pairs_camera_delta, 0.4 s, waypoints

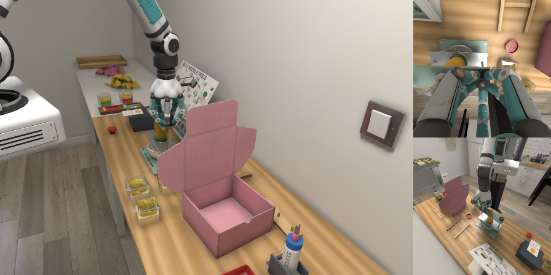R -134 -60 986, -4 89 46, -44 40 -80, 24, tips 0 -20 146, 20 -7 146, 9 19 145, -10 17 145, -17 -7 145. Base. Camera 606, 3 -89 -46

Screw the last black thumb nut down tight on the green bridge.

position x=+2 y=+1 z=+0 rotation rx=+0.0 ry=-1.7 rz=-0.8 grip=-2 thumb thumb_x=+0 thumb_y=-1 thumb_z=+0 index index_x=+1 index_y=+0 index_z=+0 middle middle_x=+1 middle_y=+0 middle_z=+0 ring ring_x=-1 ring_y=+0 ring_z=+0 little little_x=-1 little_y=+1 little_z=-1 | base forward=+0 left=+0 turn_left=+0.0
